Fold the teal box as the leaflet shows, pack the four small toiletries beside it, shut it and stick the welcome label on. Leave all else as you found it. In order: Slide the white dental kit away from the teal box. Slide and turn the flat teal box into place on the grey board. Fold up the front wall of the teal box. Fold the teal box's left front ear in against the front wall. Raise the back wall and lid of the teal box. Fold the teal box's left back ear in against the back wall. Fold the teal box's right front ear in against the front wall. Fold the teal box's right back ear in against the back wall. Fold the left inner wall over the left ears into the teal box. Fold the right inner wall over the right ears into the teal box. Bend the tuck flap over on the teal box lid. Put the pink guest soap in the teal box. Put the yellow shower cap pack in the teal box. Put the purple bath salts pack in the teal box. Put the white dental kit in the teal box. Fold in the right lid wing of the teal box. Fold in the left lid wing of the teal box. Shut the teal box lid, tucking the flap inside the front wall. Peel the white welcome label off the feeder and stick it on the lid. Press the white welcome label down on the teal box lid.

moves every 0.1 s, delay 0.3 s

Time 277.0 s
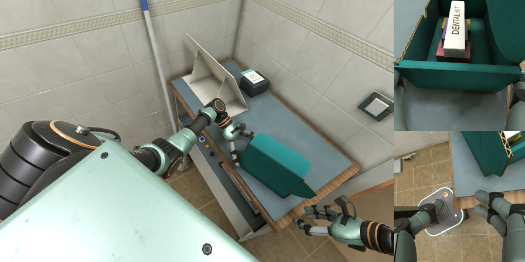C555 R584647272458582538587524544042t500470645i512529646m488529646e570629187 L557666340562554444433500426126t500579643i512421644m488422644e477619307 E538554

R503501510505498502500 Lt500479506i500518506m500519505
R508501515507497503500 Lt500463508i500528508m500525506
R513501519509495503500 Li500522506m500527505
R515501521510494503500 Lt500460506i500528506m500535502
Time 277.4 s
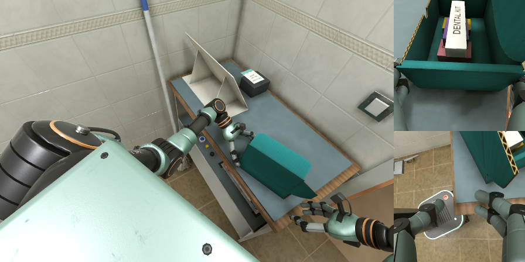C555 R583647275456581540585524547042t500470645i512529646m488529646e568629189 L557666340562554444433500426126t500579643i512422644m488431646e477619307 E538554

R512500519512493503500 L500499499500501500500t500461506m500536502
R506499518514492502500 Lt500462506
R500497516516491501500i500502501 L499499498
R496495514516491500500
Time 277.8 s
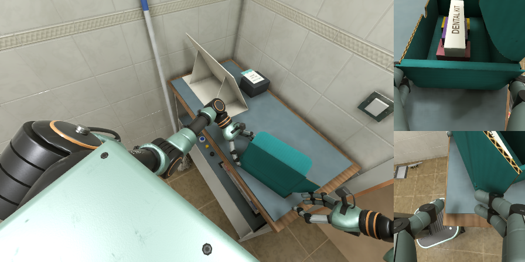C555 R588648283449573546581521555042t500470645i512528646m488529646e574628193 L557666340563554444434500425126t500573645i512428646m488431646e477619308 E538554

R492495513515491500500i500503501
R489494514515492501500i500504501
R485491515512496503500i500505501
R482490514508498505500
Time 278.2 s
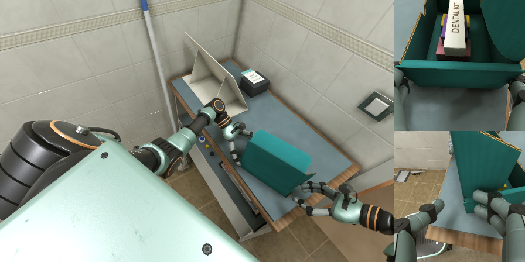C555 R589647290441561554572509568041t500470645i512526646m488529646e576627196 L557666340563554444434500425126t500573645i512429646m488431646e477619307 E538554

R487494508504499504500i500503501
R495498503i500501501
hold
Ri500499500 Li500525506
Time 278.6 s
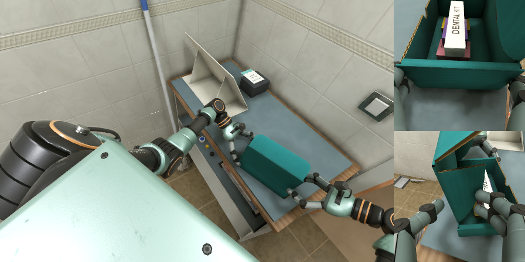C555 R583644296435548559567500574043t500470645i512531647m488529646e573628199 L557666339562554443433500426126t500573645i512429646m488431646e477619308 E538554

R499499499t500504500m500496500
R495499500t500505500i500499499m500495500
R492499501t500505500
R491499503t500505500m500495500
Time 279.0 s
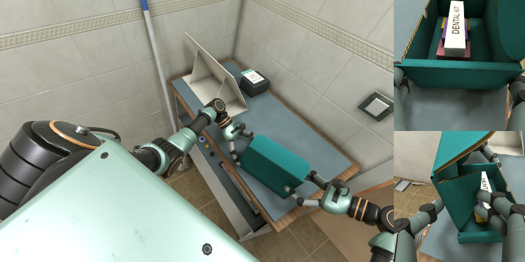C555 R582643297434547559567500574043t500470645i512532647m488529646e573628200 L557666339562554443433500426126t500573645i512429646m488431646e477619308 E538554

R492499504t500505500m500496500
R494499503t500505500m500501500
R495499502t500505500m500501500
R497499501t500505500
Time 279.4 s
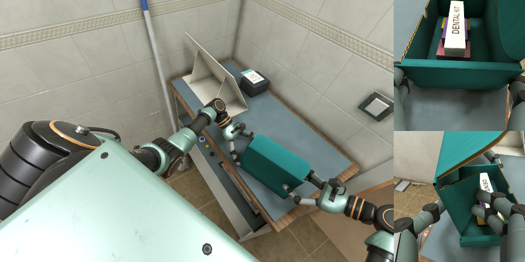C555 R580643298434547559567500574035t500475645i512531646m488524646e570629201 L557666339562554443433500426126t500573645i512429646m488431646e477618308 E538554

Rt500505500
R499500500t500505500
Rt500501500
Rt500510496i500491499m500491498
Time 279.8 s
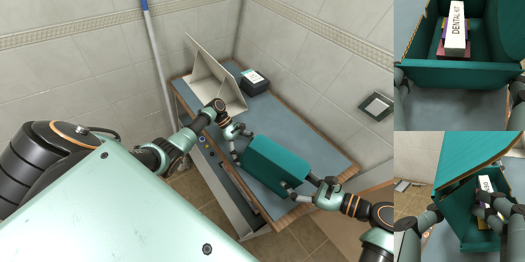C555 R578643299434547559567500574029t500481645i512531646m488524646e569629202 L557666339562554443432500426126t500573645i512429646m488431646e477618308 E538554

Rt500521489i500482495m500482494
Rt500528483i500475492m500475491
Rt500523487i500481494
Rt500518490i500485495m500480492
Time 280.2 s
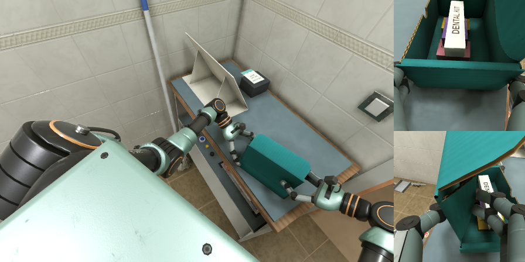C555 R578643300434547559567500574026t500484646i512531646m488524646e569629203 L557666339562554443432500426126t500573645i512429646m488431646e477618308 E538554

hold
Ri500485495 Li500524506m500537503
Rt500517491i500486495m500482493
Rt500512495i500491497m500486495
Rm500487495
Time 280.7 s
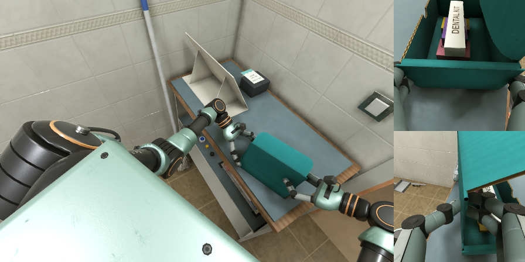C555 R578643300434547559567500574003t500496641i512516644m488514644e568629203 L557666339562554444433500426126t500573645i512429646m488431646e477619307 E538554

hold
Rt500514493i500489496m500485494
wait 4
Rt500507497i500494498m500492497
Rt500500499i500499500m500499500
Rt500499500i500502500m500502500
Rt500498500i500503500m500503500
Rt500497500i500504500m500504500
Rt500487501i500509501m500508500
Rt500473501i500520501m500519500
Rt500464500i500532500m500525500
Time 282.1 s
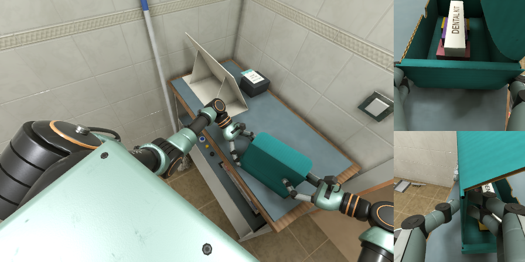C555 R578643300434547559567500574008t500493643i512519645m488517646e569629203 L557666339562554444433500426126t500573645i512429646m488431646e477619307 E538554

Rt500470500i500537498m500523500 Li500523506m500538503
Rt500484501m500513501
Rt500495501i500504500m500507500
Ri500490502m500501501
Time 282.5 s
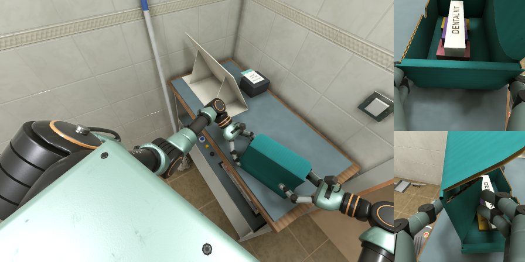C555 R578643300434547559567500574048t500469645i512537646m488533646e569629203 L557666339562554444433500426126t500573645i512429646m488431646e477619307 E538554

R502499502i500485502
R506499507i500489501m500499500
R509499509m500498500
R508499508
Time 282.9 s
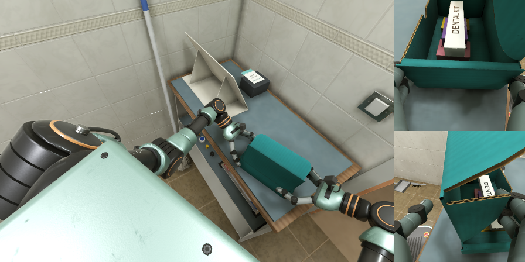C555 R578643300434547559567500574079t500454645i512553646m488547647e569629203 L557666339562554444433500426126t500573645i512429646m488431646e477619307 E538554

R504493507498501497500
R499483507493501492500
R496472506489504489500
R495465503488507489500
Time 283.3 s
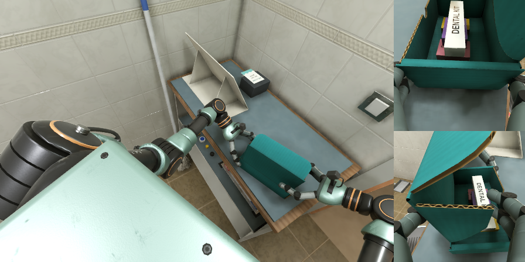C555 R582643304434547559567500574075t500454646i512546647m488545647e571628207 L557666339562554444433500426126t500573645i512429646m488431646e477619307 E538554

R500470506490507491500
R508483514492505493500
R513495519495502495500
R516500520498500497500 Li500522506m500539503
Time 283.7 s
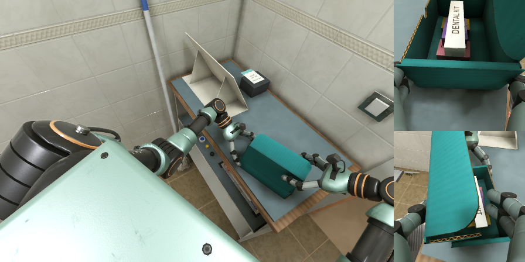C555 R581632306447565554572501569074t500454646i512545647m488545647e568627215 L557666339562554443433500426126t500573645i512429646m488431646e477619307 E538554

R517503519500500498500
R517506518501500498500
R516508517502500498500t500502500
R516511517503500498500t500503500
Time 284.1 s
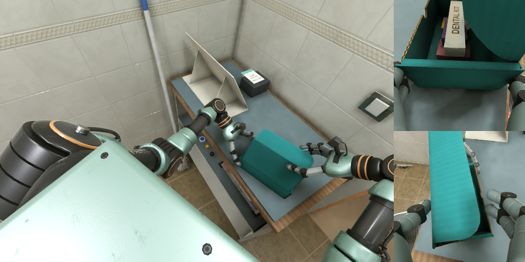C555 R586630313452571551574501567075t500453645i512545647m488545647e569623226 L557666339562554443433500426126t500573645i512429646m488431646e477619307 E538554

R513515514503501498500t500504500
R510519510502501498500
R506517506t500504500
Rt500503500
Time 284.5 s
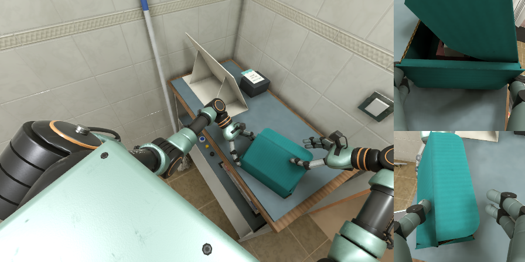C555 R594634322454571553574497568077t500451645i512545647m488545647e575619231 L557666339562554443433499426126t500573645i512429646m488431646e477619307 E538554

R500502499
hold
hold
R499499497505499495500i500492500m500492500
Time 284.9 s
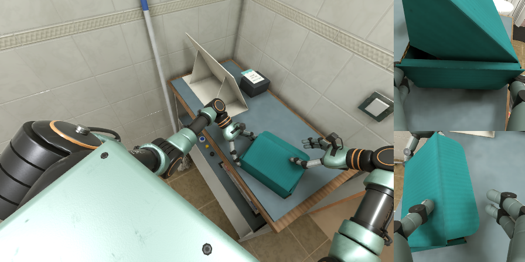C555 R596640324455571554574496567072t500456645i512545647m488545647e576619231 L557666339562554444433500426126t500573645i512429646m488431646e477619307 E538554

R497498496508498493500t500500501i500488500m500488500
R496500495503499497500t500499500i500488500m500488500
R495503495495500504500t500499500i500488500m500488500
R495505496491500508500i500488500m500488500 Li500521505
R495504497490500509500i500488500m500491500
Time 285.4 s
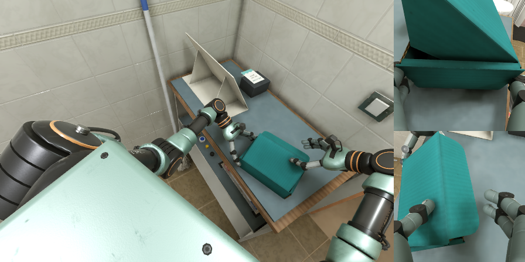C555 R596640324458570558573488568066t500456645i512540647m488539647e574621229 L557666339562554444433500426126t500573645i512429646m488431646e477619307 E538554

R495504496489500509500t500507500i500497499m500497499
R495503496489500510500t500508500m500500499
R496503497489500510500t500509499i500500499m500496498
R497502498489500509500i500498500m500493499
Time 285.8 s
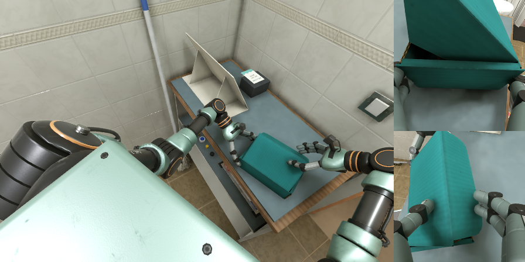C555 R594642322452572550573502568054t500455645i512526647m488528647e575619231 L557666339562554444433500426126t500573645i512429646m488431646e477619307 E538554

R498502498490500509500i500497500m500492499
R498502498492500508500t500503500i500497500m500493499 Lm500540502
R499501498495500505500t500503500i500497499m500494499
Rt500504500i500497500
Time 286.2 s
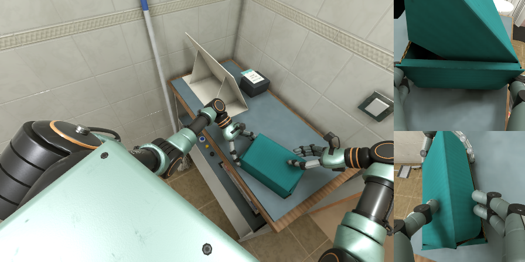C555 R592643321442572539572521566047t500463645i512525646m488528646e579615236 L557666339562554444433500426126t500573645i512429646m488431646e477619307 E538554

Rm500495500
Ri500498500
R499500499t500504500m500494500
R500505500i500498500m500494499
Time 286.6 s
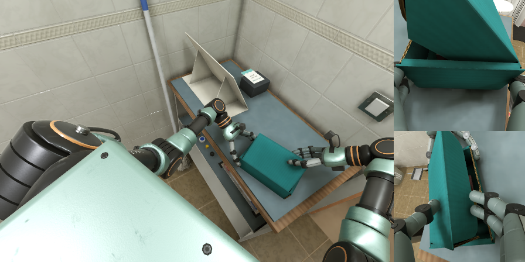C555 R592644320436570532569534563040t500465645i512521645m488523646e582612238 L557666339562554444433500426126t500573645i512429646m488431646e477619307 E538554

R502511502t500505500
R503513503500500499500
R503513502502500498500 Li500519505
R502513502503500497500
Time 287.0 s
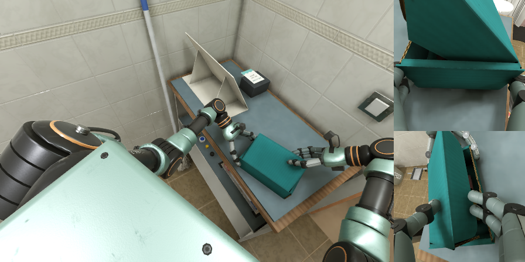C555 R592644321436570532569534563038t500466645i512520646m488522646e582612238 L557666339562554444433500426126t500573645i512429646m488432646e477619307 E538554

R502512501503500497500
R501508500
hold
hold
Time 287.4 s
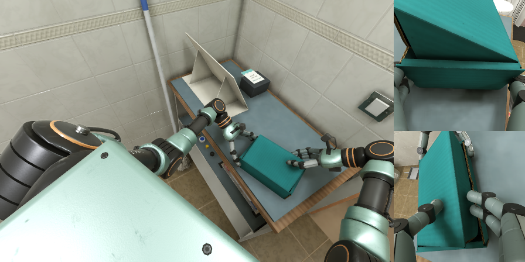C555 R593650322437570534570532564034t500469645i512518646m488522646e582611239 L557666339562554444433500426126t500573645i512429646m488432646e477619307 E538554

hold
R500501499504500496500m500497499
R502501501508500493500t500501500m500501500
R504500502509500492500t500499500i500502500m500502500
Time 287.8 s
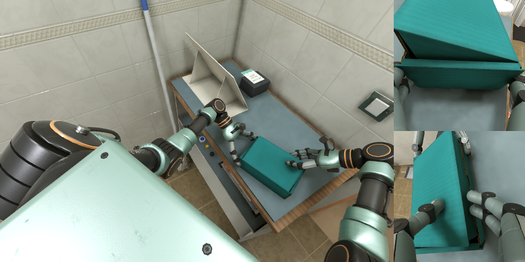C555 R594651323438570535570530565034t500469645i512518646m488522646e582611239 L557666339562554444433500426126t500573645i512429646m488432646e477619307 E538554

R505500504509500492500t500497500i500503500m500504500 Lm500541502
R506502505t500497500i500505500m500505500
R506506505502501498500t500495499i500512500m500511500
R505509505t500496500i500512501
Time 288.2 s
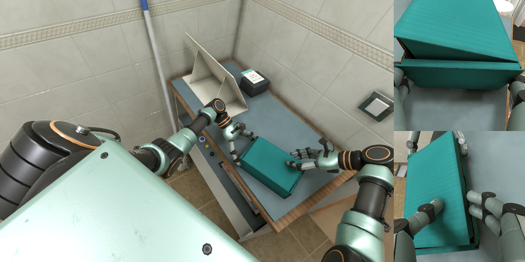C555 R595652324443572541572519567035t500468645i512519646m488521646e580614236 L557666339562554444433500426126t500573645i512429646m488431646e477619307 E538554

R503511503i500510501
R502511501
R501509500501500498500i500503500m500502500
R500507500t500504500
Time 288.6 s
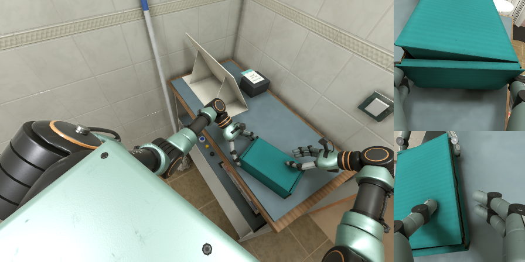C555 R597654326446572544573514567054t500458645i512528646m488530646e581614237 L557666339562554444433500426126t500573645i512429646m488431646e477619307 E538554

R500506500t500506500
Li500518505m500542502
Rt500507500
Rt500508500
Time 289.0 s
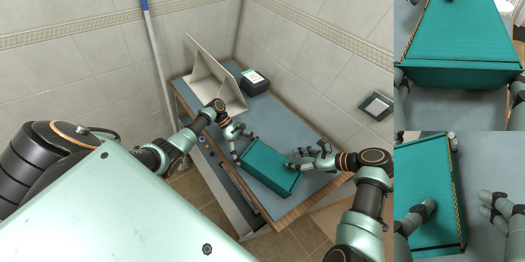C555 R598657327446572544573513567061t500456645i512534647m488534646e581613237 L557666339562554444433500426126t500573645i512429646m488431646e477619307 E538554

Rt500509500
Rt500510500
Rt500511500
hold
Rt500511500
Rt500511500
Rt500511500
Rt500511499
Rt500511499
Rt500511499 Lt500467506i500515504m500535503
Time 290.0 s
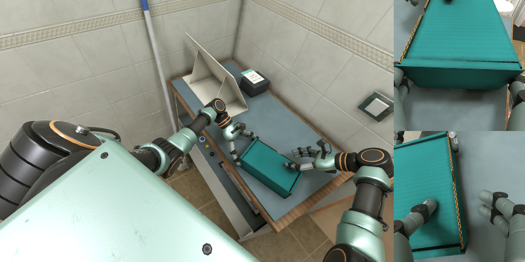C555 R598657327446572544572514567058t500459646i512534646m488534646e582613237 L557666340562554444433500426126t500573645i512429646m488431646e478619308 E538554

Lt500487504i500506502m500515503
Lt500501500i500500501m500499500
Lt500502500i500499500m500499500
Lt500503500i500498501m500498501
Lt500503499i500498500m500497500
Lt500508495i500493497m500489496
Rt500508500 Lt500511493i500492495m500489495
Rt500507500 Lt500506496m500492496
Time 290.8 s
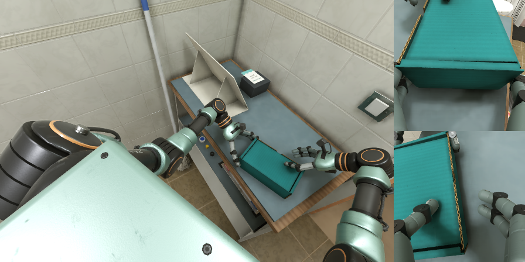C555 R598657327446572544573514567055t500462645i512534646m488534646e582613237 L557666340562554443433500426126t500577644i512424645m488427645e478618308 E538554

Lt500501499i500497498
Lt500498501i500501500
Rt500506499 Li500502501
Lt500499501
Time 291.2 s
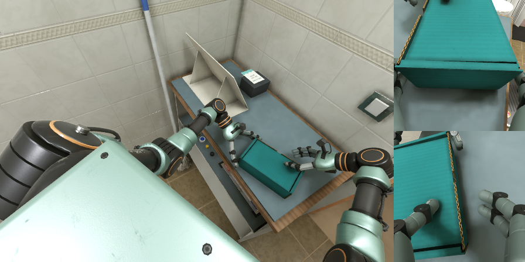C555 R598657327446572544573514567055t500462646i512534646m488534646e582613238 L557666340562554443433500426126t500586639i512416641m488417641e478619308 E538554

hold
R501503499t500505500 L500499500m500500501
R500495498 L494494505
R499484496 L487488511
R498474493t500501500 L482483514500499500500m500501500
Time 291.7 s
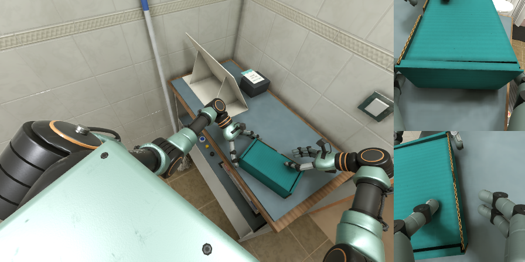C555 R598657327446572544573514567055t500462645i512534646m488534646e582613238 L557666340562554444433500426126t500584640i512417641m488417641e478619308 E538554

R496473490t500498500 L482483513
R497482491t500499500 L487488508
R499492496 L495494503
hold
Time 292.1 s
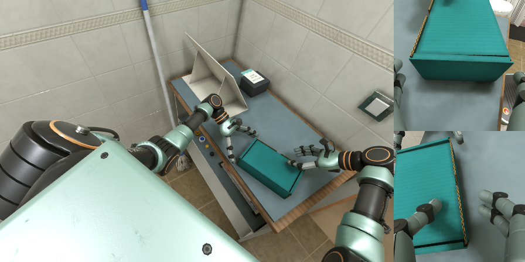C555 R597651325447572544573512567051t500466646i512534646m488534646e580615235 L552662343562555444433500426126t500584640i512417641m488417642e473618309 E538554

hold
hold
hold
R499498498
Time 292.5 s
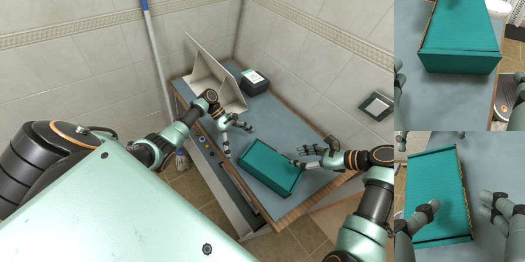C555 R597647323447572544573512567052t500465645i512534646m488534646e580615234 L550659346562554444433500425126t500584640i512417641m488417641e472618311 E538554

R499498498 L499499498
hold
hold
L496497501500493504500t500498501i500501501m500502501
